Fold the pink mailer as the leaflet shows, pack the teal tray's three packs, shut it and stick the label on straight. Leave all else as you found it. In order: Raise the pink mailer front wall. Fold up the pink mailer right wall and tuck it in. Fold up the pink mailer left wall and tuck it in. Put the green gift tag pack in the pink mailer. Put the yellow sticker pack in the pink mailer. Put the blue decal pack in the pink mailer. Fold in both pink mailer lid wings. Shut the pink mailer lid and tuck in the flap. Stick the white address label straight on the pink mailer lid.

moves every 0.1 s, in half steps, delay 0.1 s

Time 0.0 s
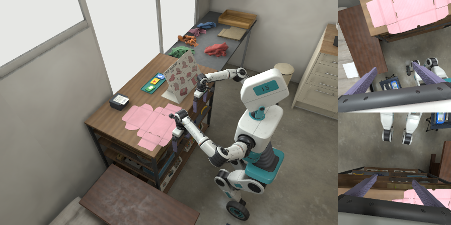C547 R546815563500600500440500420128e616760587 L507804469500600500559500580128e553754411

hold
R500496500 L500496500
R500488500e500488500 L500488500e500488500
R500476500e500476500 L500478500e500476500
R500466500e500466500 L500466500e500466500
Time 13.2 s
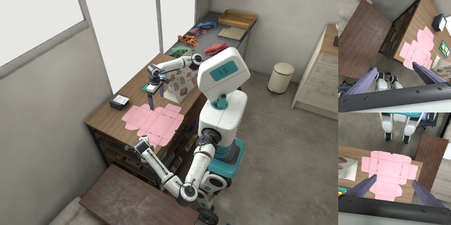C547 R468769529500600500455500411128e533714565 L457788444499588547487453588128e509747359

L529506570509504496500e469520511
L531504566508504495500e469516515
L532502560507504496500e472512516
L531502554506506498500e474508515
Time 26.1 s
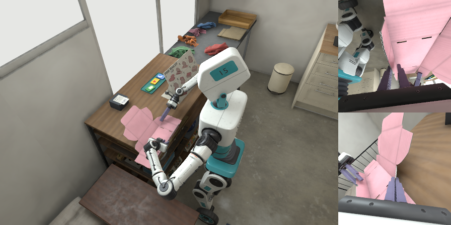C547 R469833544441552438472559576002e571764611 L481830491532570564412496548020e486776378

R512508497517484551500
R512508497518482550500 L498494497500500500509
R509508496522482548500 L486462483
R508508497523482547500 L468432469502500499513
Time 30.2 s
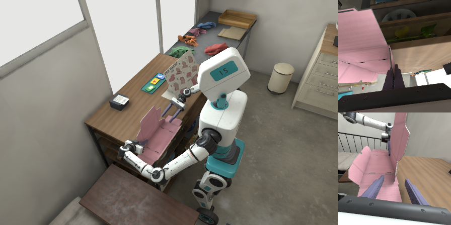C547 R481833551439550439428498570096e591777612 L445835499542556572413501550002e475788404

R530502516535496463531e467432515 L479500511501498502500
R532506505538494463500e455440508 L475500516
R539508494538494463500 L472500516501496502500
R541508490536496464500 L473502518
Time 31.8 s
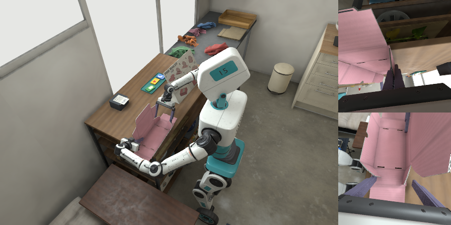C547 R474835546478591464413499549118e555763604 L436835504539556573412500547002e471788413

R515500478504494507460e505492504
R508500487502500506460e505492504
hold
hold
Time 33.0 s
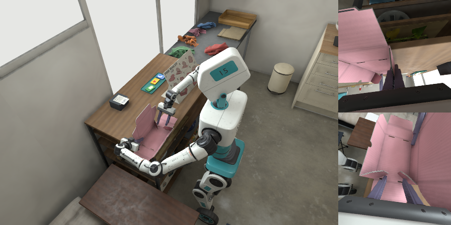C547 R470835532468590469413484546056e549762601 L436835504540556573412500548002e471787413

R469502489504500514500
R475502498503500508500
R487500509
R512496540496498501500
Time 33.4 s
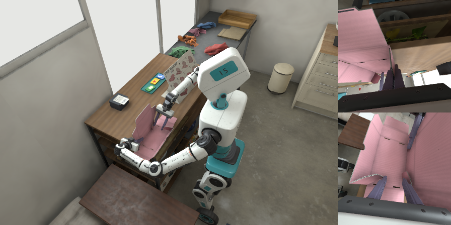C547 R464836530461588472414476546056e546763598 L436835504539556573412500547002e471788413

R536492574491498501500
R552492588487498502503e591496555
R559492583483498499522
R570496564476498499500
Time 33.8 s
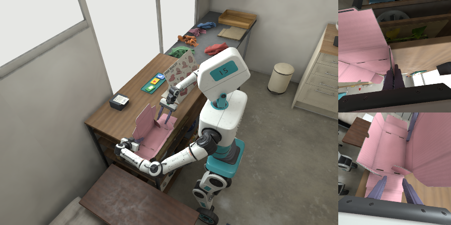C547 R474834548461584463414480546056e565763609 L436835504539556573412500547002e471788413

R586502544467496497540 L500500500502500499500
R594504534465496497540 L499492498505500497500
R592504531463496498540 L498484497509500496500
R582514530468496499540 L498484497511500495500
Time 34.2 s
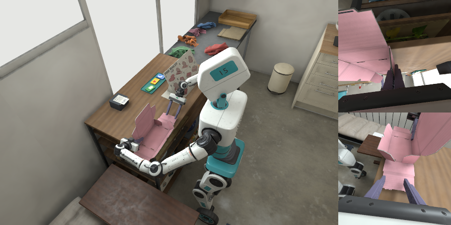C547 R494834556463572442413494548087e590767614 L436833504540552575412500547002e471788413

R565522529476498499527 L498486497509500496500
R540518521486498500500 L499492498508500497500
R518510510493498500500 L500496500
R507504503 L500498500
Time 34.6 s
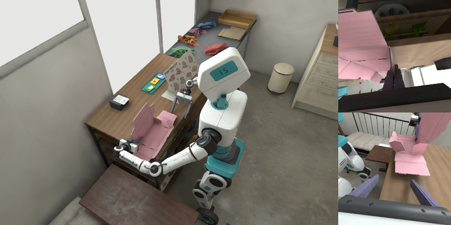C547 R504838561463564433412499547114e599769614 L436831504542548578412500547002e472788414

hold
hold
hold
R487502477
R475502454
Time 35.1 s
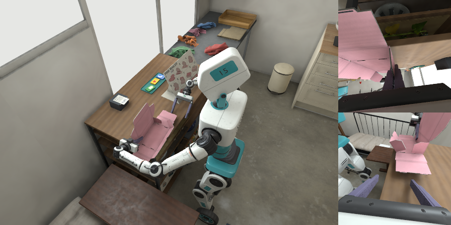C547 R504838561464564432412500547114e599769614 L436831504542548577412500547002e472788413

R471500445
R473498451 L500502500499500498500
R482492469 L498512504488502493500
R487486477 L499520510478502485500
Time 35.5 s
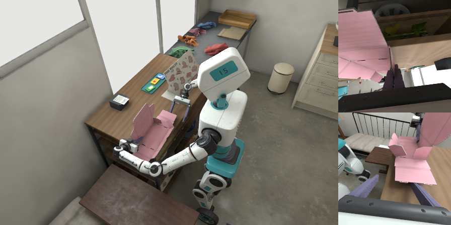C547 R498838550464564432412500547114e591771614 L436832503542549576412502547002e471788416

R476486456506500501500e464490500 L499522510480500487500
R465484428512500500500e433484496 L500520507487500494500
R467486428524504494500 L503508508498500497500
R477492439536506486500 L510508515
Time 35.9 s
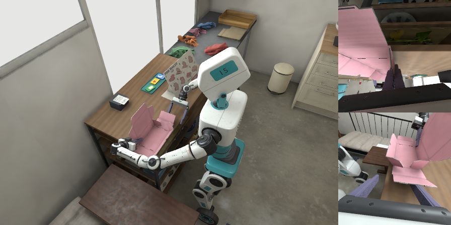C547 R493834540462569438413497550114e581767613 L435835504548555569413515548002e469785424

R481492464544512483481
R482494469548520483500e384460461 L501504504502498503500
R478494469551528483500e371478441 L502502503503498505500
R471488474554532488500e362484416 L502502503505498508500
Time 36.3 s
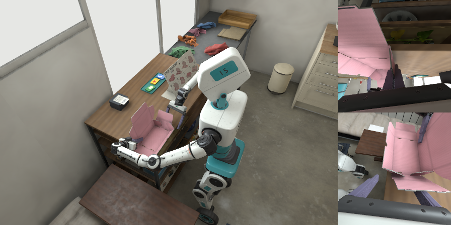C547 R489833533466588465418491557114e563759609 L435835504547555569413515548002e469785423

R467484476557536496491 L499502503509496513500
R462470482554534513485 L501502502510496515500
R463458488547528531500 L507502507509494513500
R474460493537514531495e445468419 L504502502505496511500
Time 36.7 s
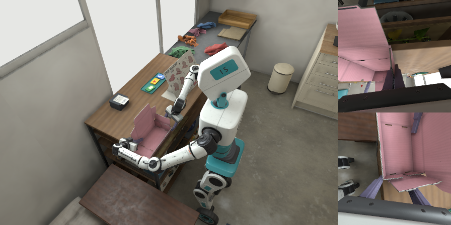C547 R482829528464591518437462567081e531752583 L435835504542554572412504548003e471787416

R478474488525498520500 Le502504477
R478490481513482506500
R474500471506468494500
R473508465495462477500
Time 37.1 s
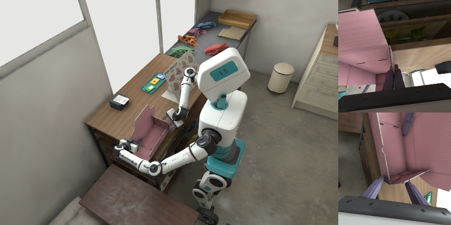C547 R479825526455583532439445557078e526748575 L434835503539554574412500547002e471787413

R473518470486464457500
R475520476476474449500 L506500506
R483520485472486449500
R491524494476496456500
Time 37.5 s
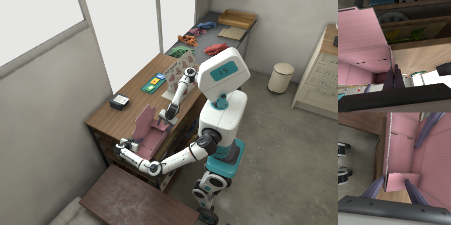C547 R474827520479597513415475547076e526751575 L435835504538557573411500547002e471787413

R497532499484500465500
R501540504494500476500
R506546513501500487500
R507544514504500495500
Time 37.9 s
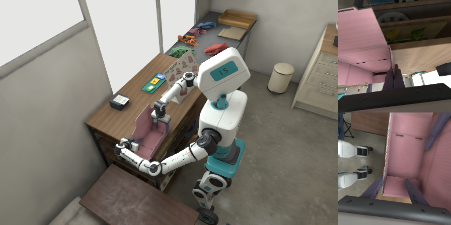C547 R473832520501600504412499547077e524756571 L435835504538557573411500547002e471787413

R506532513505500497500
R506520513 L501500497
R508510516 L498500494
R511506524 L497500492
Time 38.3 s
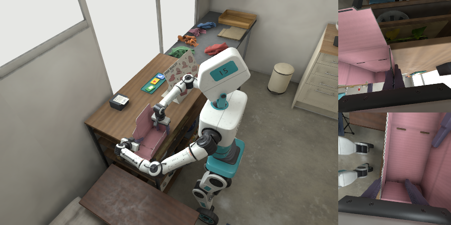C547 R474839522504600507412500547076e523759570 L436835505539556573412500547002e471787413

R514504529 L495500489
R516504535 L495500484
R518506538 L492500481
R517506534 L491500479
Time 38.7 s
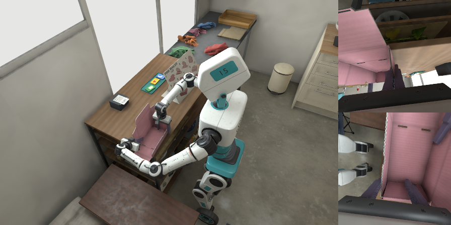C547 R476839525502600505411499545076e526758576 L436835505538556574411500545003e471787412

R512506526506506494500
R509504518
hold
hold
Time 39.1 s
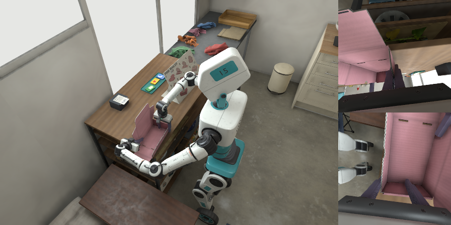C547 R477839527502600506411499545076e527758577 L436835504538555574411501545003e471787412

hold
R499494496 L498500494
R495480477504506499500 L503500501
R491466475506504524500 L504500502
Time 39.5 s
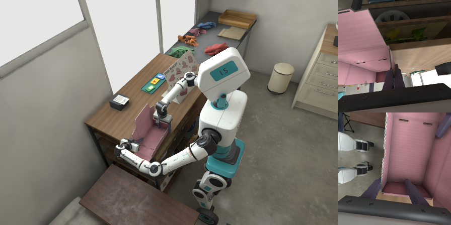C547 R477838526503600507411499546076e526758576 L436835504539555574411501546003e471787412

R496460483507500548500
R501448494504500536500
R502440503500500512500
R510458522
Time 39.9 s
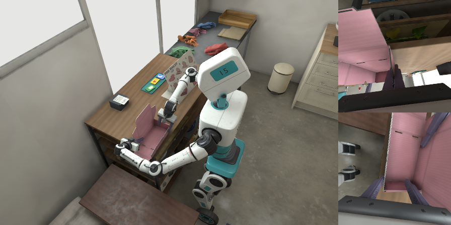C547 R476828523479597511414476546076e528751579 L436835504539555574412500547002e471787413

R519484536
R515506531
R507522514
R502532503
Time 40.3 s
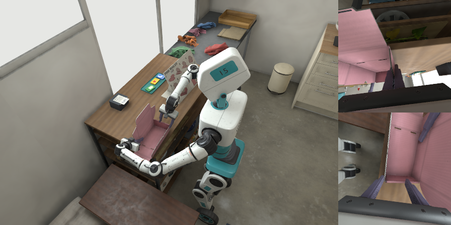C547 R479825529479597511414476546076e532748584 L436835504539556574411500546002e471787413

R501532502
R501534502 L501500502
R501540502
hold
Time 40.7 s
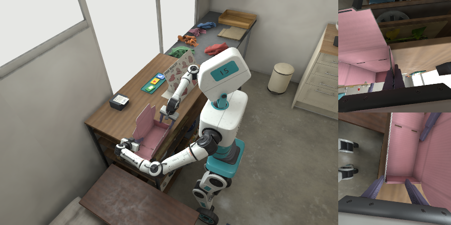C547 R479828529476596513415473545076e532750584 L436835504538556574411500546002e471787413

R502538503
hold
hold
R501508502 L501500502500502500519
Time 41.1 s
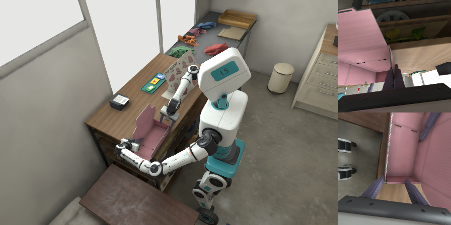C547 R479828529474596513416471545076e532750584 L436835504538556574411500546002e471787413

R501486494492500488486
R502482463480498487500
R507490433468496488464 L500500500500502500500
R507510433466498489500
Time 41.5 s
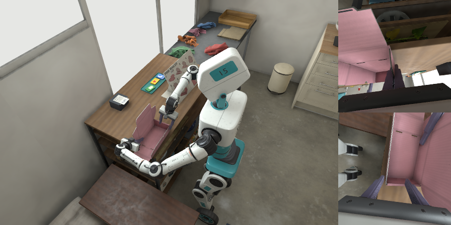C547 R479825523481598504414481547076e532750584 L436835504539556573412500547008e471787412

R503524450470498491460 L496496493500500500529
R504534469474498493463 L479472461
R503536483480498494500 L461448425498500501529
R503524493488498496500 L459444405492498503500
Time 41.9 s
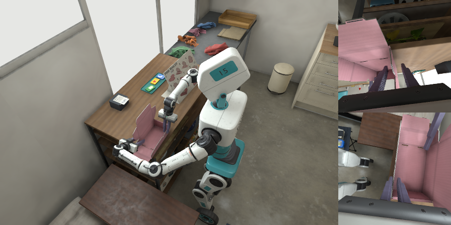C547 R480832514488597481412498548016e533760586 L432829496539556573412500547068e470784410

R501512497494498499484 L469454401484494505528
L492478407468488514500
L515502416454482518535e530452407
L525514421448478520500
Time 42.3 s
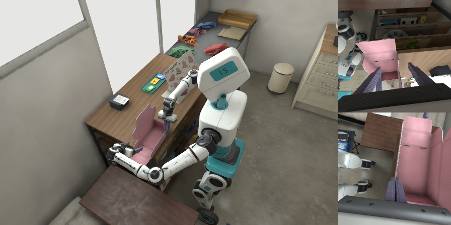C547 R480833513488597479412500547003e534761587 L428824478529571564409501541106e472777399

L530520425451480520500
L543546445465488513500
R499502503 L550566470482494505500
R489502512 L523550499
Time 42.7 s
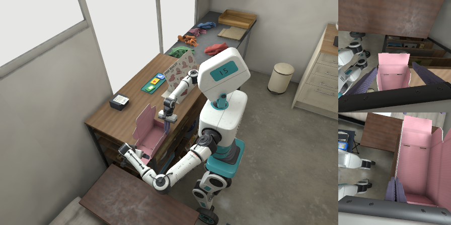C547 R480833513488597479412500547003e534761587 L438833463512591541404500528126e481770381

R479502523 L491516520
R481502522 L483500521500500500500
R487502513 L490500511
hold
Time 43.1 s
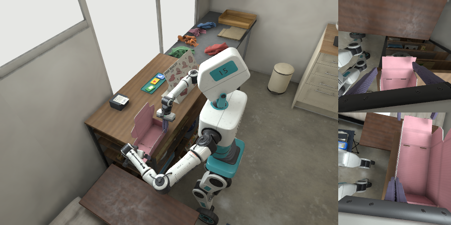C547 R477833517489597478412501547003e534761587 L436835466511591540404500527126e479771384

R498502501
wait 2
L514500525500496500500
L524500544500492500500
L503500541
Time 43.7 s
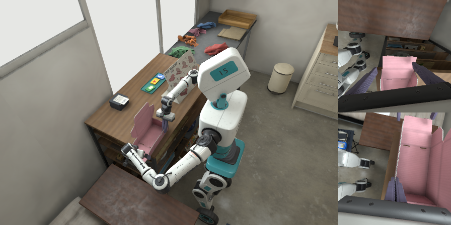C547 R477833517489597479412500547003e534762587 L438835470511591541403500526126e479772385

L471500529500498500500
L459500529500494500500
L464500533498492501500
L482500538500512500500
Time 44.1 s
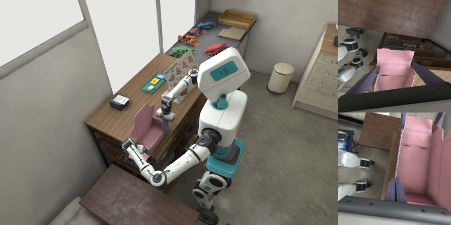C547 R477833517489597479412500547003e534761587 L434835476510591541403500522127e475774391

L501500538503534501483
L520498523504538502500e488498525
L530498506502530503460
L532498498503518505460
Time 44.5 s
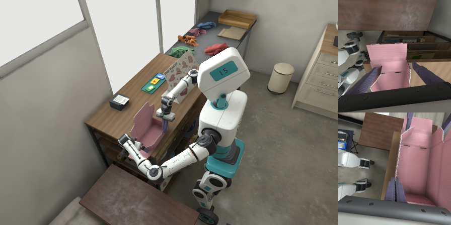C547 R477833517489597479412500547003e534761587 L433835483516591539408499540126e471775400

L527500497504506507460
L516500499503500505490
L504502499503498501490
L501500502502500499490
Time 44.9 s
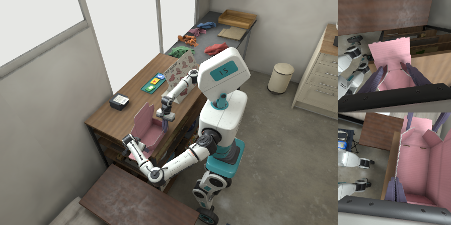C547 R477833517489597479411500547003e535761587 L439835482515590540412494547085e473775395

L501500502500500500463
hold
hold
hold
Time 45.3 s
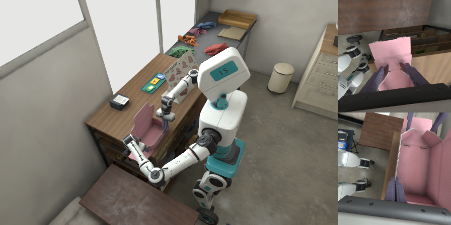C547 R477833517489597479412500547003e534761587 L439835483515590540412494547074e473775395

hold
hold
L502500503
L512500518
L522498538501500502500
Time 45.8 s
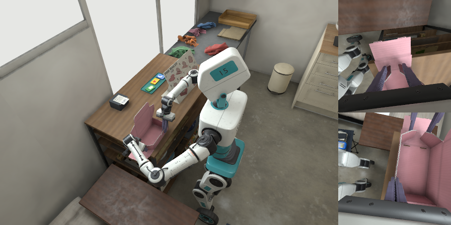C547 R477833517489597479412500547003e535761587 L439835483515590540412494546056e473775396

L526498547
L525500548501502497529
L522500545
L520500542499500498540
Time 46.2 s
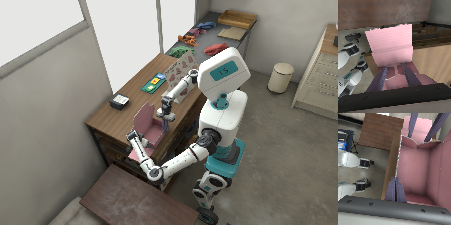C547 R477833517489597479412500547003e535761587 L444835493516590540412495547056e471776401

L516500528500500500540
L509500513500500500540
L501502502500500500520
L499502498
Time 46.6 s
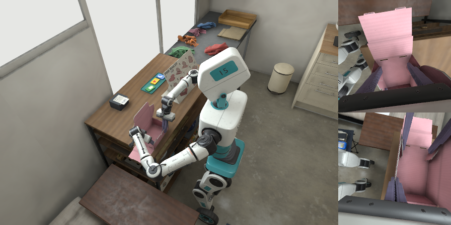C547 R477833517489597479412500547003e534761587 L447835498516590539412495547095e470777404

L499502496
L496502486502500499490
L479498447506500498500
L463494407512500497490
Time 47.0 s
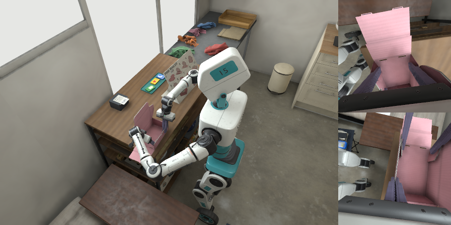C547 R477833517489597479411500546003e534761587 L446835495517590541412495547099e471777400

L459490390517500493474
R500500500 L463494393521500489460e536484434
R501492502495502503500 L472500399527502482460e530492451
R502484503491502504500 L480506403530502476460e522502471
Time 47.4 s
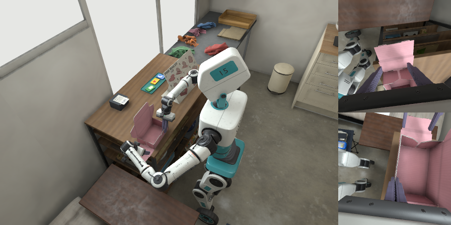C547 R477833517489597478412500547003e535762588 L438833472523582553412495546090e479774385

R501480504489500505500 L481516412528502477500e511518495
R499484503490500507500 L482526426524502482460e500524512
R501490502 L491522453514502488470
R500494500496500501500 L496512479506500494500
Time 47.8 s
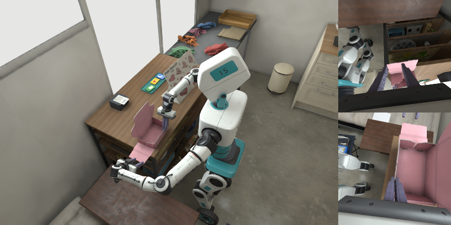C547 R477830518485595472412500547004e539762592 L434836455534566567412499547050e481777385

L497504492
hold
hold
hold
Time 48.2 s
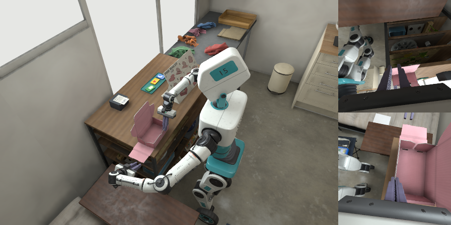C547 R477829518485594470412501547003e539762593 L433838452536563569411500547020e480778386

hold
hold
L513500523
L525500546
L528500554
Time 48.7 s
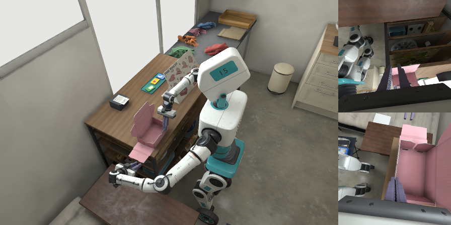C547 R477829518485594470412501547003e539762593 L435838456536564568412500547020e481779385

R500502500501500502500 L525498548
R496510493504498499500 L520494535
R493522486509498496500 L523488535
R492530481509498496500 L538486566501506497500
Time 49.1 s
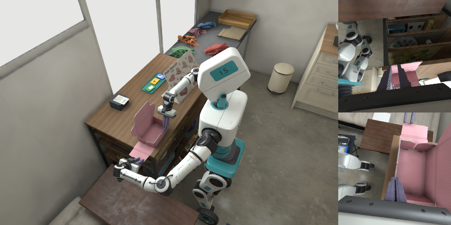C547 R478830520486595473412500548003e539761592 L438837461533566568411499545021e482778384

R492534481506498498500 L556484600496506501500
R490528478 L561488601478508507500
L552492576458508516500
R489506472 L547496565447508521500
